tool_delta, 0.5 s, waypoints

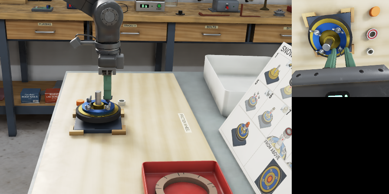R -95 405 1039, 0 100 0, -8 0 100, 20. Base. Camera 500, 1 37 93, 100 -4 0

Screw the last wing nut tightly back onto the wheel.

R500500511 B500500500
